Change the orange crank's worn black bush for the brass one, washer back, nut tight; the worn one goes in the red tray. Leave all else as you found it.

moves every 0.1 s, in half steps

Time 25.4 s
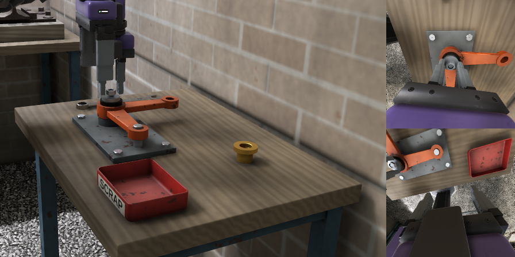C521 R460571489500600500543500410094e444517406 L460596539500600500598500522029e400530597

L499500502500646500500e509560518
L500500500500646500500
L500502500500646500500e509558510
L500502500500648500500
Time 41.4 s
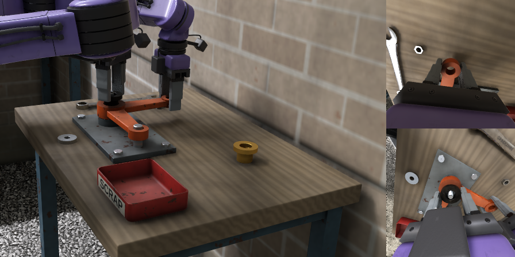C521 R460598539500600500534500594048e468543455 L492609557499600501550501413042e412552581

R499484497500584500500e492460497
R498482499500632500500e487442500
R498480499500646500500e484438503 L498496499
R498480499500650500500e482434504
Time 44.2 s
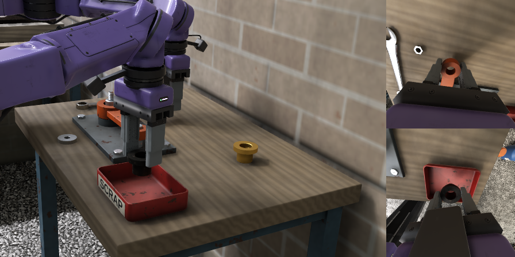C521 R484599456500600500571500430048e438550387 L492609557499600501549501413042e412552581

R498498499
hold
R500508500
R498524499
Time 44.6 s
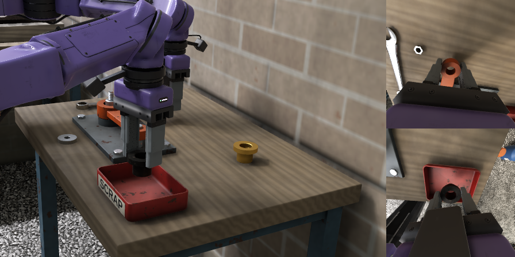C521 R484600456500600500571500430048e437550387 L492609557499600501549501413042e412552581

R498538499
R498544499
R498538499
R498532499
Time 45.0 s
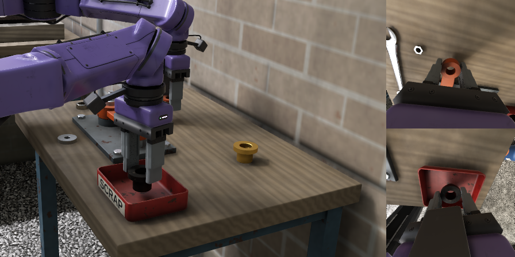C521 R484607456500600500571500430048e437551387 L492609557499600501549501413042e412552581

R497524501
hold
R498502499
hold
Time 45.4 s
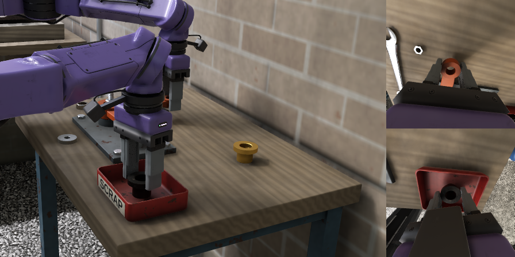C521 R484610456500600500572500430048e437552387 L492609557500600501549501413042e412552581

hold
hold
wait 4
R498498499500500500517
hold
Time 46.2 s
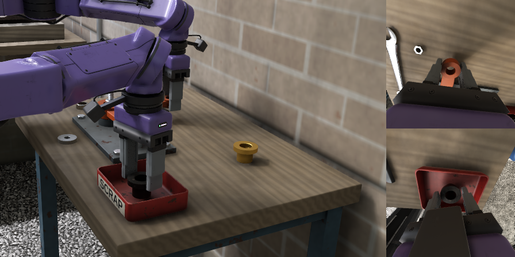C521 R484609456500600500572500430065e437552386 L492609557499600501549501413042e412552581

hold
hold
R501488504
R509466511
R528456529
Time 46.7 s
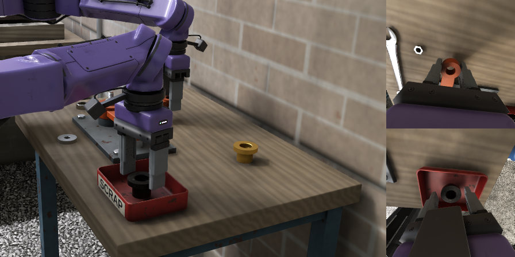C521 R484608457500600500571500430065e438551387 L492609557500600501549501413042e412552581

R558464552500498500500
R581482572500496500500e575436577
R591494584e580444593
R595502588501496498500e577460603
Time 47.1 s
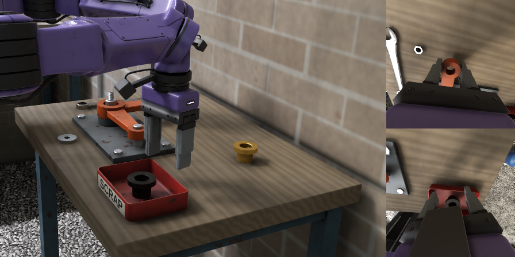C521 R497603468499600499573500431065e449541399 L492609557500600501549501413042e412552581

R595504588501496498500e569472606
R595506588501496498500e563484613
R595506588503496499500
R595506588503496499500
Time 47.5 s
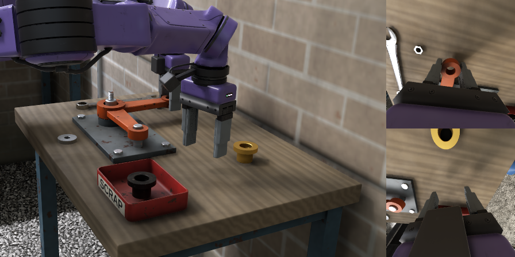C521 R513604483499600499574500433065e461537419 L492609557500600501549501413042e412552581

R595506586503496499500
R585504578501496498500
R573504565
R550502545501498496500
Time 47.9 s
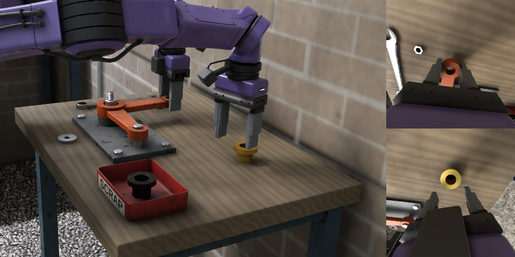C521 R529605497499600499576501435065e467539441 L492609557499600501549501413042e412552581

R526502524
hold
hold
hold
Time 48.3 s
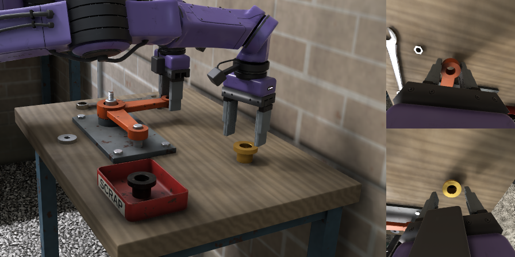C521 R532605500500600500576500435065e468540447 L492609557500600501549501413042e412552581

R503508499e503512499
R504518499
R504524499
R504524499
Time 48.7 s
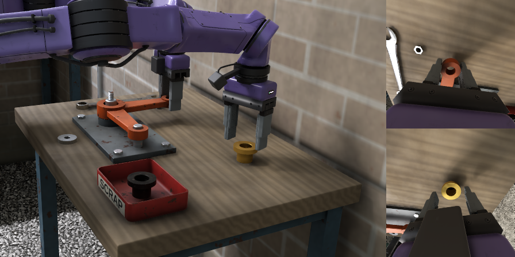C521 R533608500500600500576500435065e468543447 L492609557500600501549501413042e412552581

R503514499
R500508500
hold
hold
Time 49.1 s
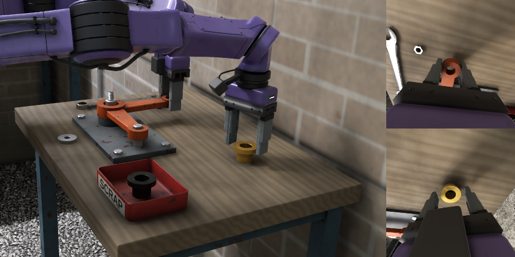C521 R533610500500600500576500435065e468544448 L492609557500600501549501413042e412552581

hold
R498498499500500500460
R498498499500500500460
R498498499500500500460
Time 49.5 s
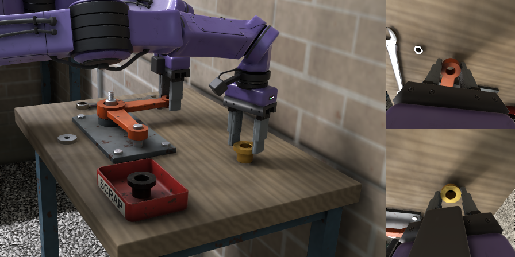C521 R533610500500600500576500435048e468544448 L492609557499600501549501413042e412552581

R498498499500500500490
R498494499500500500490
R498476499500498500490
R491454501500492500500
R465434509500468500500
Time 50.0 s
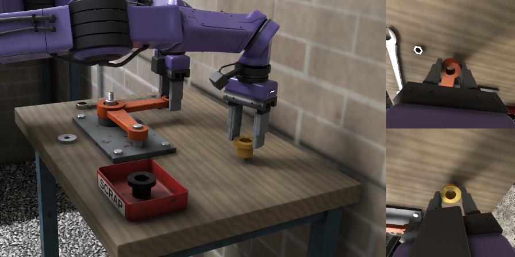C521 R532606500500600500578500437048e468542447 L492609557499600501549501413042e412552581

R432426519500442500500e490462454
R401432529500422500500
R385442534500414500500
R377454538500412500500
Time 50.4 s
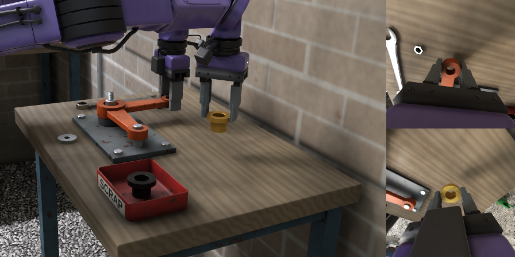C521 R516595505501600500597499478048e466535439 L492609557500600501549501413042e412552581

R374460539499412502500e490482467
R373464543499412502500e494490481
R374466547499412502500e496492492
R377472555500412500500e499492510
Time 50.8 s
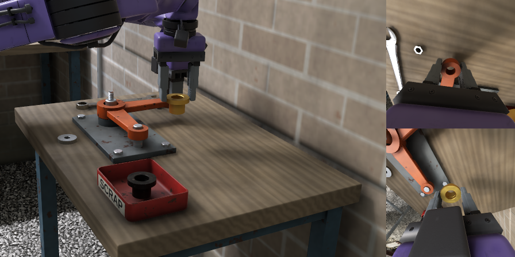C521 R495589513500600500595500530048e465533434 L492609557499600501549501413042e412552581

R379476562500412500500e502492526
R382482571500412500500e505496542
R387488577499412502500e506500555
R391494583499412502500e507504572
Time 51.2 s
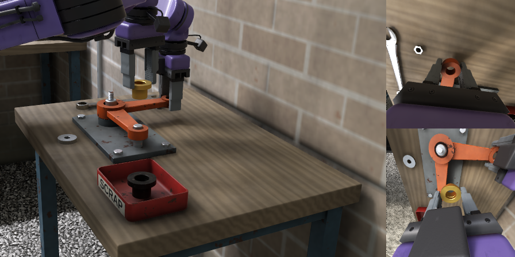C521 R474586525500600500567500575048e465532440 L492609557500600501549501413042e412552581

R399498584500416500500e505508578
R415498574502428501500
R435498558502444501500
R463498534502466501500
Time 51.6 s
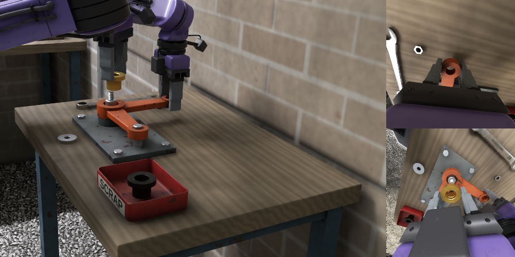C521 R460586537500600500530500595048e466533453 L492609557500600501549501413042e412552581

R482500515
hold
R498498499
hold
hold
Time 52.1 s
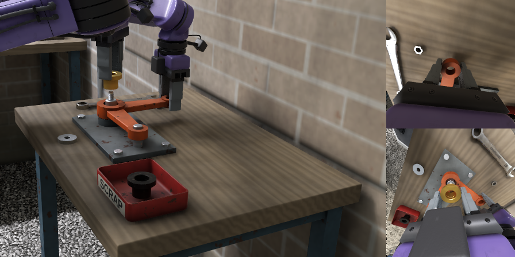C521 R459586539500600500526500596048e465533455 L492609557500600501549501413042e412552581

hold
R498516499
R498532499
R498544499
R500540500e507526498
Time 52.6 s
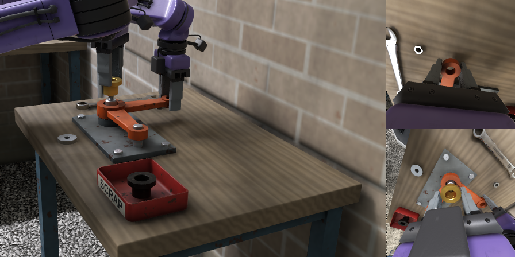C521 R459591539500600500527500596048e466535455 L492609557500600501549501413042e412552581

R501534498e506526500
R498528499500508500500
R498520499500548500500
R498514499500592500500e493474502
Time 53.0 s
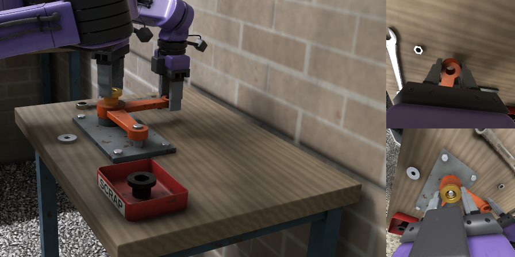C521 R459596539500600500534500594049e467538455 L492609557500600501549501413042e412552581

R498510499500626500500e489460502
R498510499500638500500e486456504
R498508499500640500500e485454507
R498510499500640500500e482452509
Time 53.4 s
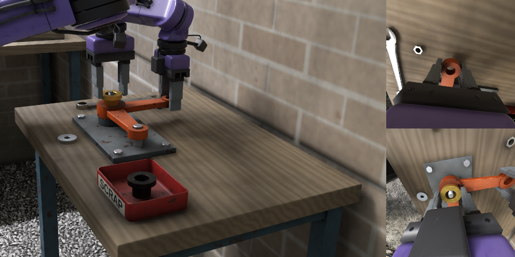C521 R459598539500600500590500543048e464531456 L492609557500600500549500413042e412552581

R499510497499642502500e480452510
R499510497499642502500e476452513
R499510497499642502500e474452514
R498510499500642500500e473452518
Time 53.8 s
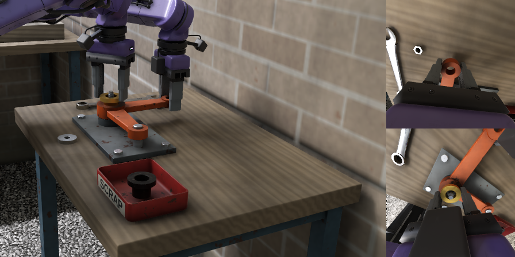C521 R459599539500600500592500460048e461522457 L492609557500600500549500413042e412552581

R498510499500642500500e469452521
R498510499500642500500e467452522
R498512499500640500500e462454525
R499512497500640500500e459454528
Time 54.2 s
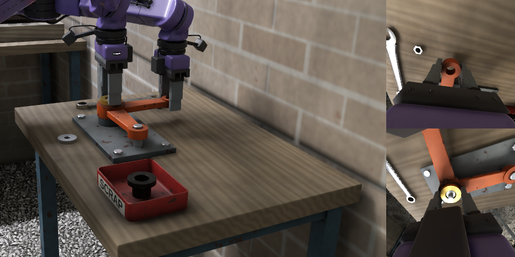C521 R459601539500600500531500405048e455514461 L492609557500600500549500413042e412552581

R499512497500640500500e455456531
R499510497499634502500e457460532
R499508497497596501500
hold
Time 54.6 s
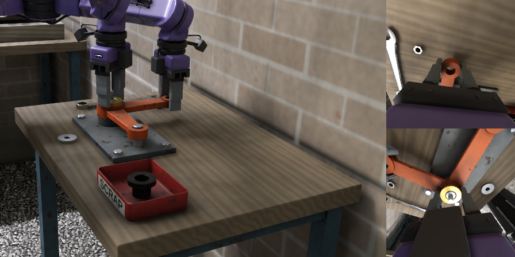C521 R459602539500600500455500410049e448507466 L492609557500600500549500413042e412552581

hold
R498504499500504500500
hold
hold
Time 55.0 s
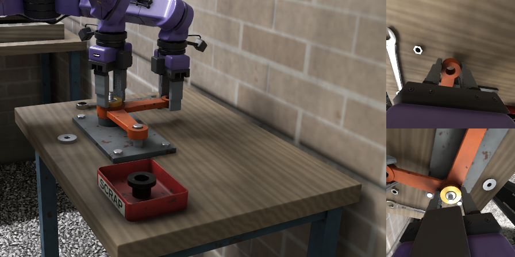C521 R459602539500600500449500414049e447506466 L492609557500600500549500413042e412552581

R498506499500500500511
hold
hold
hold
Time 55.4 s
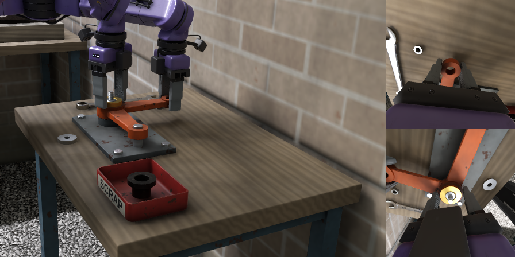C521 R459602538500600500449500414059e447506466 L492609557500600500550500413042e412552581

R498500499
R498480499500496500500
R496456499500490500500
R487436487500470500500e495484465 L500498500
R474436472498448499500e503486448
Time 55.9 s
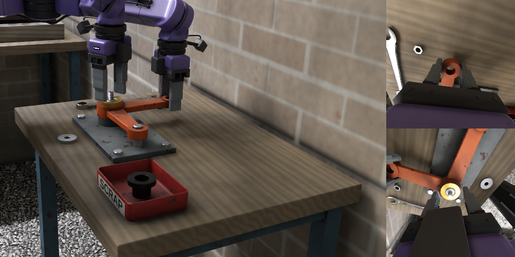C521 R459598538500600501452500412060e446504464 L492609557500600501549501413042e412552581

R456468451498430499500e511494436 L500502500
R443508434500426500500e517502434 L500502500
R433540424499424502500e520512435 L500504500
R431554423499426502500e522520442 L500504500
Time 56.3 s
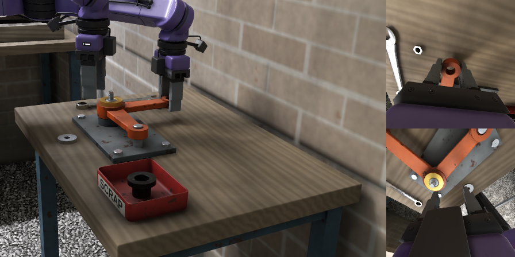C521 R450595528500600500495500400060e448503452 L492609557499600500550500413042e412552581

R436564429498426499500e525526453
R444570436500428500500e526532467 L500504500
R460568457500438500500e528534486
R478560478499452502500e527534501
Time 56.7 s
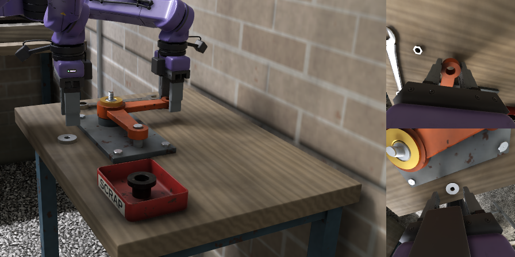C521 R440606516500600501538500408060e453508445 L492609557499600500550501413042e412552581

R492540493499472502500e520524509
Re509512505
hold
hold
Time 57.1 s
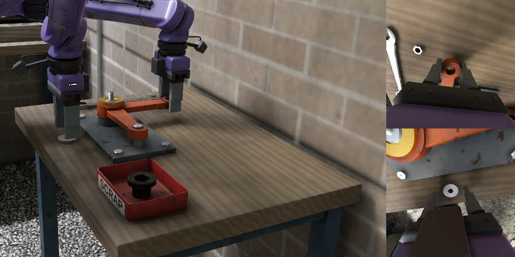C521 R439612515499600500550501413060e455512446 L492610557499600500550501413042e412552581

hold
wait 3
R502500501
hold
hold
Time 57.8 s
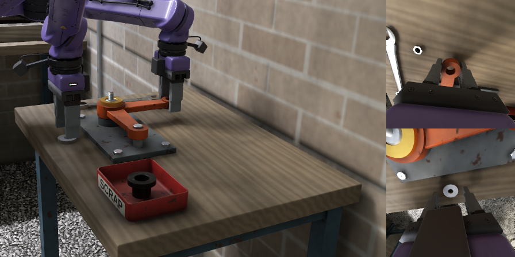C521 R440612515499600500549501413060e455512446 L492610557499600500550501413042e412552581

hold
R497508501
R497518501
R497524501
R498524499
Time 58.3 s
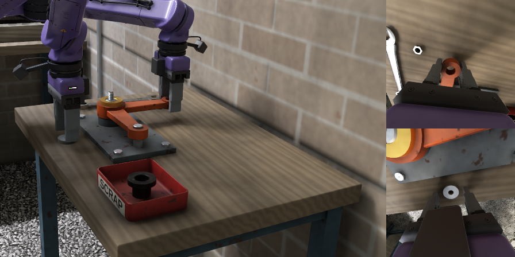C521 R439614516499600500549500413060e456512448 L492610557499600500550501413042e412552581

R500516500
hold
R500502500
hold
hold
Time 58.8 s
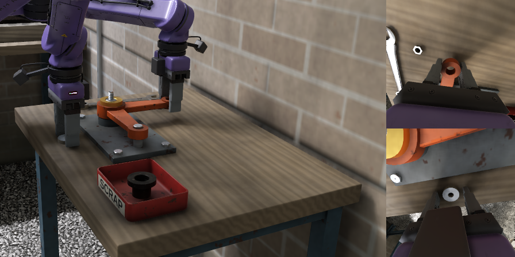C521 R439616516499600500549501413060e456513449 L492610557499600500550501413042e412552581

hold
R500500500501500498460 L500502500499502497512
R500500500501500498460e502504501
R499500502498500499460 L500500500
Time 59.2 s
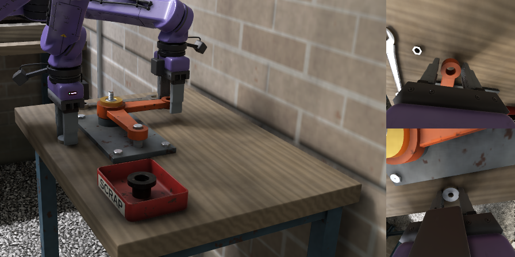C521 R439616516500600500549500413038e456513449 L492610557500600500549500413054e412552581

R499498502500500500490 L500498500500500500500
R500496500500500500490 L500494500
R501482498500500500490 L500470500500496500500
R500462500 L500444500500486500500
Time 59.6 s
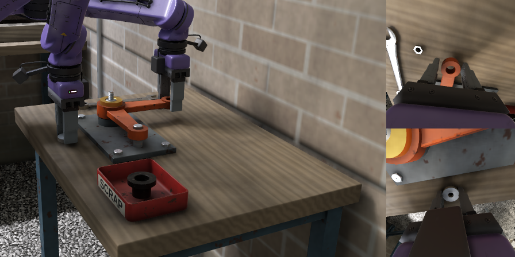C521 R439615516500600500549500413038e456513448 L492607557500600500550500414054e412552581

R501432503e483478471 L497428501500444500500
R506412508e480474466 L495432507500400500500
R524412527e484480484 L492454525500368500500e490462518
R546424552e492490512 L485480543500358500500e482470534
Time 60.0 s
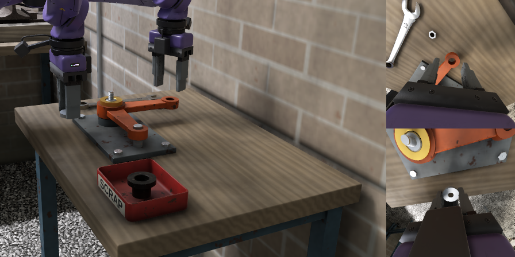C521 R442600518500600500549500413038e453509443 L491597559500600500590500456054e411544582

R563440575e501500539 L480504557500356500500e479478543
R571450584e503506552 L480518565499356502500e476480545
R571460584e505510559 L479524560500356500500e478480539
R566470573e505514559 L479528556500356500500e477482535
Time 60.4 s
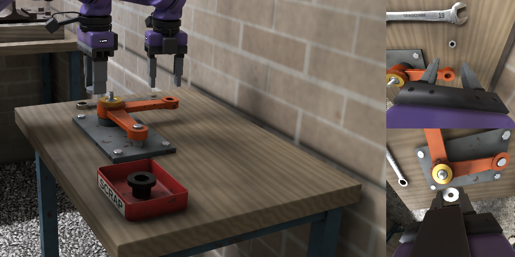C521 R454592532499600499549500413038e453509452 L488600570500600500591500541054e407540590

R551490556e506518549 L480534550500356500500e481484530
R534508537e507518534 L484540547499356502500e486488521
R516516520 L489550532499360502500e493494508
L494552517500374500500e500498500
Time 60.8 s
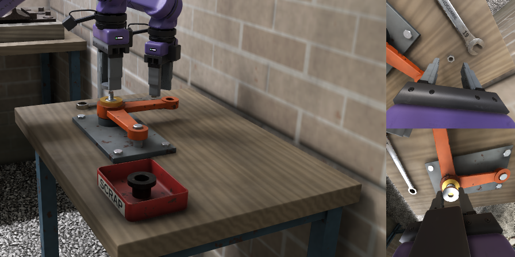C521 R459593539500600500549500413038e454512459 L485607578500600500528500596054e404538594

L497536503500414500500
hold
L500502500500488500500
hold
